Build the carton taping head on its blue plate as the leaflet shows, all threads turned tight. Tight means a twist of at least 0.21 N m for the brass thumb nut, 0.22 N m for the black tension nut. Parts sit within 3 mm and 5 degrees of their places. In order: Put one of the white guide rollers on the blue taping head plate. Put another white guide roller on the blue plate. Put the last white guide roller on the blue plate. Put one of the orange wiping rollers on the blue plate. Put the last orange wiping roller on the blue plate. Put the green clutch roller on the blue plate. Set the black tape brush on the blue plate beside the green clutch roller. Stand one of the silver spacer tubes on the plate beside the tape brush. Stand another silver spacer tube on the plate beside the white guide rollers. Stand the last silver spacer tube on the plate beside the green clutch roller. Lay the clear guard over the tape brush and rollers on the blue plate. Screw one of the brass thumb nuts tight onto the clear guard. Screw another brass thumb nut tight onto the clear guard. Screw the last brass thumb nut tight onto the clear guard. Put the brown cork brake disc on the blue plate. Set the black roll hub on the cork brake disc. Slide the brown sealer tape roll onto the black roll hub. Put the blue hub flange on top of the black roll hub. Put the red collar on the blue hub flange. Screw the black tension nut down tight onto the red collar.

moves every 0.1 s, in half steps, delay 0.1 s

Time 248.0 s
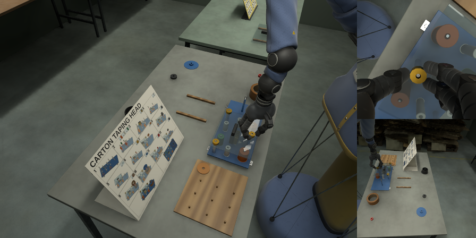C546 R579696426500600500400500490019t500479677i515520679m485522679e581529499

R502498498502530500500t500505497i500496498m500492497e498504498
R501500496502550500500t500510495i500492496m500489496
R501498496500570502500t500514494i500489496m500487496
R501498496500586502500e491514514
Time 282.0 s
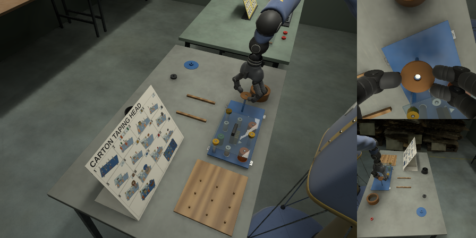C546 R581692480500600500565500424043t500467659i515532661m485532661e647555546

R502546498500500500500e491568526
R502554498e493580532
R500558498
R500554498
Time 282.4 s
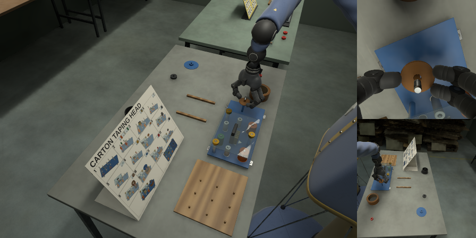C546 R581703480500600499565499424043t500467659i515532661m485532661e643569551

R501550496
R501544496
R502532498
R502518498e506532511
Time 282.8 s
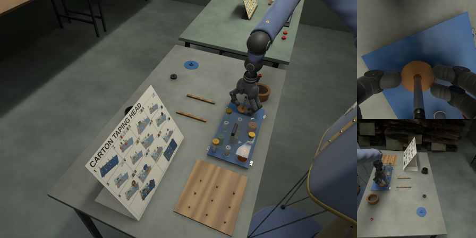C546 R581714479501600500565499424043t500467659i515532661m485532661e640576552

Re510526510
hold
hold
R500498498t500504499m500497499
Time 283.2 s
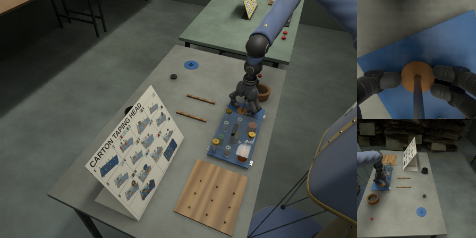C546 R581716480500600500565500424043t500467659i515532661m485532661e640579553

R500496498t500501500i500499500m500499500
R500484498t500499500i500501500m500501500
R502468498t500498500i500503500m500503500
R502440498t500497500
R500412498e536444494
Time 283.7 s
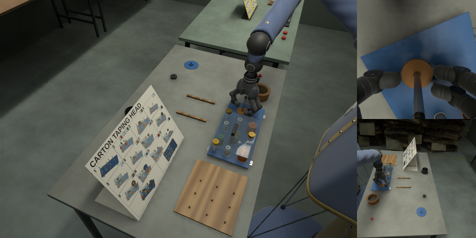C546 R581709480500600500565500424046t500465659i515534661m485534661e643575553

R499388496e545428490
R499376496m500500499e550424485
R497372497t500500499e551426483
R495372495e549430481
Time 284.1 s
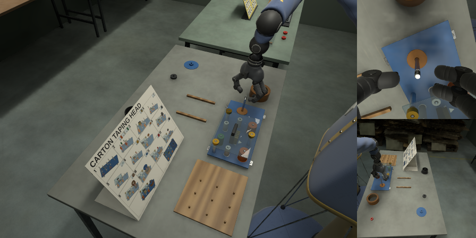C546 R581684479499600500565500424048t500464659i515535661m485535660e653558549

R488372492500504498500e540432477
R477376489500506498500e527434472
R461382480500506498500e504436464
R442392470500508498500e477442460
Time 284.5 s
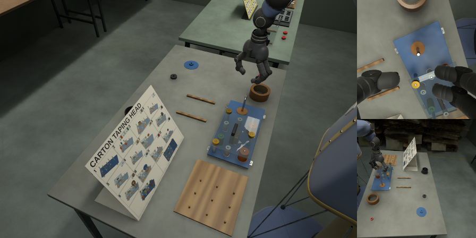C546 R576657477500600499563500422048t500464658i515535661m485535660e659542542

R417422459502508498500e439454456
R397458451502508500500e408470453
R386484445500508500500e393484452
R384494446500510500500e391494452
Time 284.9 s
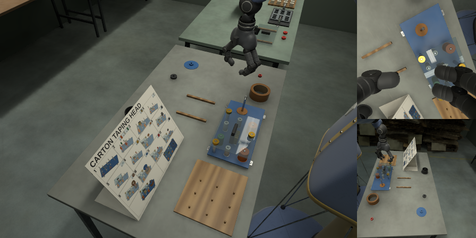C546 R555646468501600500557499418048t500464658i515535661m485535660e640534531

R385498450500510502500e393502452
R381498454500508502500e399504448
R379500463500508502500e402508446
R376500474500510502500e406514445
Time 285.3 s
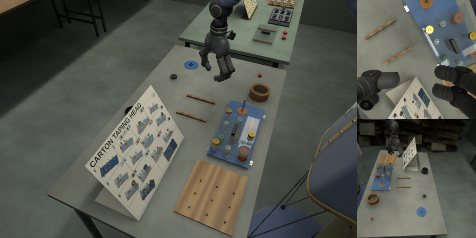C546 R529646458501600500552499414048t500464658i515535661m485535660e617533518

R372500487501510504500e412516445
R372500495501508504500e416518445
R375500507500508502500e420522442
R375500517500510502500e421524439
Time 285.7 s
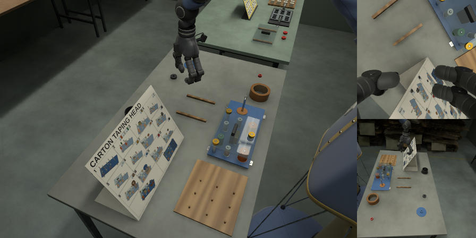C546 R502646457502600499546498411048t500464658i515535661m485535660e598536504

R374500523503510503500
R375500527503508503500
R375500529503508503500
R377502529503510503500
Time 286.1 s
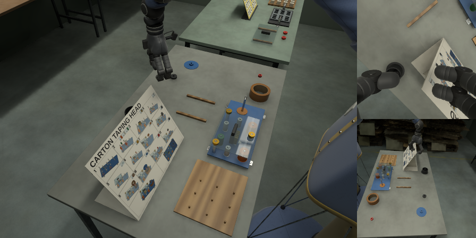C546 R474645463502600499540498408048t500464658i515535661m485535660e581543488

R383520528503510503500e412560407
R391542526503508503500
R413574521503508503500
R438600516503508503500
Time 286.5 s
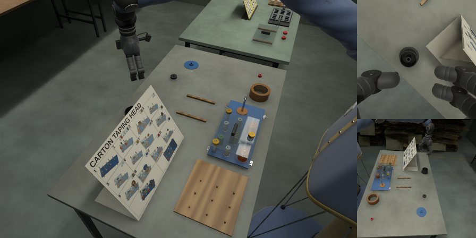C546 R451655468501600499533498406048t500464658i515535661m485535660e563558469

R459618511503508503500
R475622508503508503500
R487620505
R494608501502504502500
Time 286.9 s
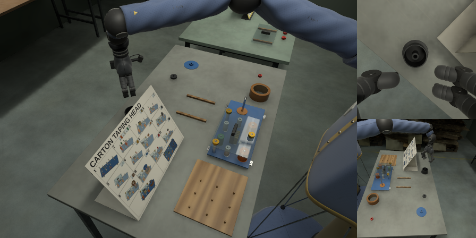C546 R444680470501600499528499404048t500464658i515535661m485535660e555577468

R500586498
R502560498
R502534500
R504520499500500502500
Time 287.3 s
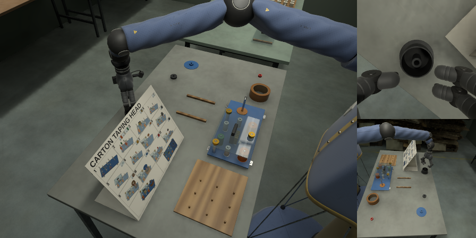C546 R444695470501600500527500404048t500464658i515535661m485535660e553586469

hold
hold
hold
hold
hold
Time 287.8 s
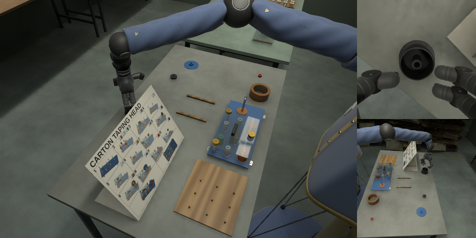C546 R444696470500600500527500404048t500464658i515535661m485535660e554586470

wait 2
R506506499t500497507i500508513m500509514
R508518500t500489516i500512517m500513518
R509530502t500488517
R506538501e493526495
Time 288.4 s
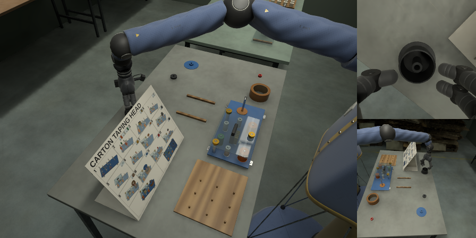C546 R445700471500600500527500404070t500455673i515547676m485547676e554588472

R506538499t500495505i500501502
R503532497
R502522498t500501499
R501512496t500501499
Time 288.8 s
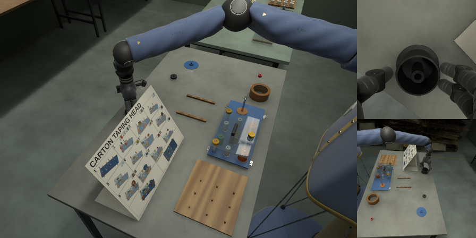C546 R445708471500600500527500404075t500450678i515548678m485548678e553592472

R502504498
hold
hold
hold
Rt500505494i500495495m500495495
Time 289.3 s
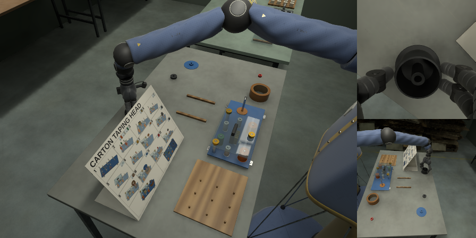C546 R445709471500600500527500404074t500451677i515548678m485548678e553592473

R501498496500498500500
Rt500505493i500495493m500494493
R503496497500500500500t500504501i500498501m500498501
R503496497t500511502i500493502m500493502
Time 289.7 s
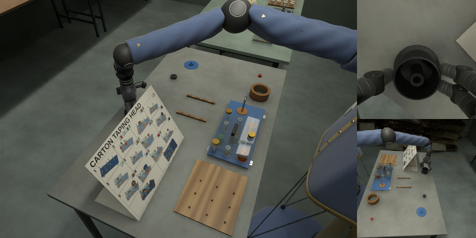C546 R445709471500600500528500404068t500454671i515544672m485544672e553592472

R502494498t500518500i500488501m500488501
R502484498t500519497i500485498m500484498
R502468498i500485497
R502440500
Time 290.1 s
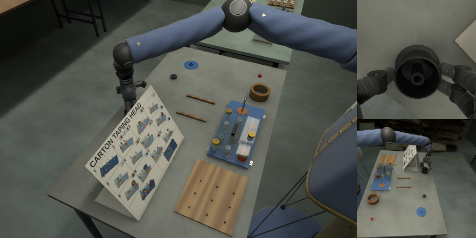C546 R445706471500600500528500404065t500456674i515543675m485544675e554590472

R504414499
R506390499
R508378498
R511372495500498500500
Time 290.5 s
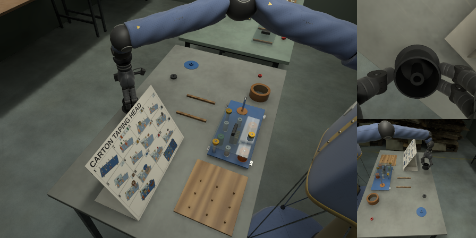C546 R446684471499600500528500404065t500456674i515543675m485543675e557577472

R514374497500496498500
R520374498
R525374494500498498500e519430475
R540378493500496500500e528422490
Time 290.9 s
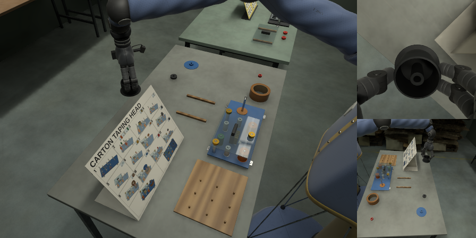C546 R449656470500600500530500405065t500456674i515543675m485543675e562559470

R556388492e545410500
R581416488500496498500e564412531
R605444485e578426565
R619474484500496498500e582448586
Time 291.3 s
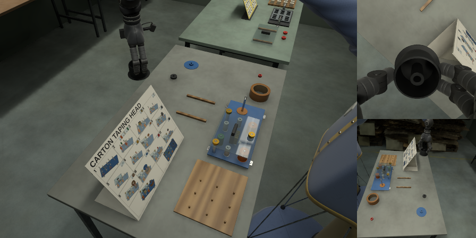C546 R466637468499600500533501406065t500456674i515543675m485543675e578539479

R625492483e583464590
R626500479498496498500e580476585
R626500477497496497500e578482577
R628498478e577486569
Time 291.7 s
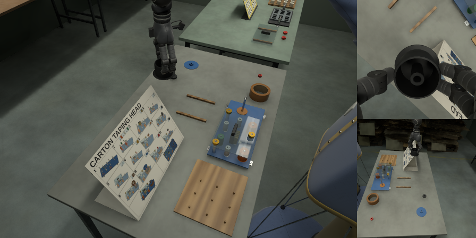C546 R493637464499600501536501407065t500456674i515543675m485543675e598531499

R627500480499496496500e578488567
R626500485e577492563
R627498491498496498500e581494562
R627500501497496497500e587498561
